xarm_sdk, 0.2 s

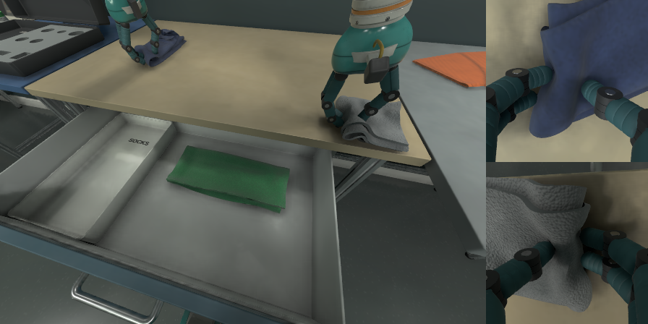R 480 -117 174, 1 -28 -96, 0 96 -28, 22, tips 0 -20 146, 12 19 147, -12 19 147. L 643 440 174, 21 13 -97, 91 -40 14, 31, tips 0 21 145, 12 -20 147, -12 -34 145. Base. Head 15 54. Camera 177 18 374, 57 15 -81, 26 -97 0
right.set_servo_cartesian([480.1, -116.6, 174.1, -163.8, 0.6, 180.0])
right.set_gripper_position(147)
right.move_thumb(0.0, -19.7, 146.3)
right.move_index(11.5, 19.0, 147.0)
right.move_middle(-11.5, 19.4, 146.6)
left.set_servo_cartesian([643.0, 439.7, 173.7, 171.8, -11.8, 67.9])
left.set_gripper_position(209)
left.move_thumb(0.0, 21.3, 145.4)
left.move_index(11.5, -20.2, 146.7)
left.move_middle(-11.5, -33.6, 145.3)
base.move(0.0, 0.0, 0.0)
head.move(14.9, 53.9)

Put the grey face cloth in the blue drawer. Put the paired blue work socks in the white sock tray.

right.set_servo_cartesian([481.0, -118.6, 172.5, -163.8, 0.5, 180.0])
right.set_gripper_position(28)
right.move_thumb(0.0, -17.2, 145.2)
right.move_index(11.5, 13.0, 146.5)
right.move_middle(-11.5, 14.4, 146.6)
left.set_servo_cartesian([647.3, 437.2, 166.7, 171.1, -11.8, 68.1])
left.set_gripper_position(165)
left.move_thumb(0.0, 16.3, 145.4)
left.move_index(11.5, -15.2, 146.7)
left.move_middle(-11.5, -34.5, 146.3)
base.move(-0.1, 0.0, 0.0)
head.move(14.9, 53.8)
